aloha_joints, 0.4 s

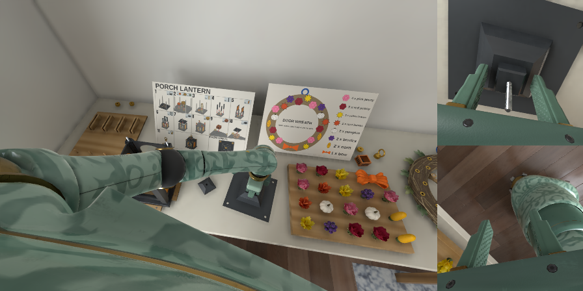R joints 53 78 -123 139 40 -69 22, 123 -313 160, 1 -1 -100, -99 12 -1, 48. L joints 40 2 -70 55 63 -87 -9, 409 21 53, -1 -1 -100, 100 6 -1, 56. Torso joints 488. Base. Head 24 55. Camera 92 28 754, 52 23 -82, 40 -92 0
[0.692, 0.031, -1.217, 0.968, 1.108, -1.513, -0.160, 0.51, 0.928, 1.362, -2.154, 2.425, 0.698, -1.210, 0.381, 0.44, 0.488, 0.000, 0.000, 0.000, 0.413, 0.964]

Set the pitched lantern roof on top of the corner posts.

[0.690, 0.031, -1.218, 0.967, 1.104, -1.507, -0.163, 0.17, 0.928, 1.362, -2.154, 2.425, 0.698, -1.209, 0.380, 0.44, 0.488, 0.000, 0.000, 0.000, 0.413, 0.962]
